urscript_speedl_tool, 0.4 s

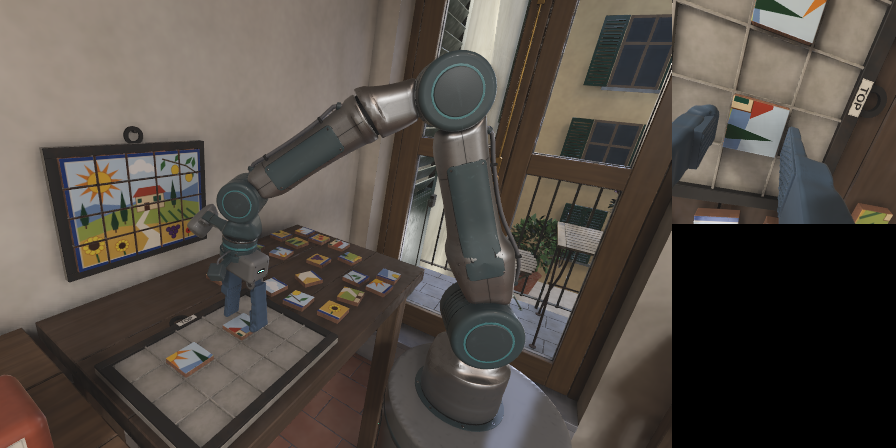R -168 426 592, -9 99 6, -84 -11 54, 61. Base. Camera 1332, 4 35 94, 99 -10 0

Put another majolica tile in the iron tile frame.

speedl(in_tool([-0.075, 0.031, -0.029, 0.00, 0.04, -0.42]), a=5)
rq_move(83)
set_base([0.000, 0.000, 0.000])
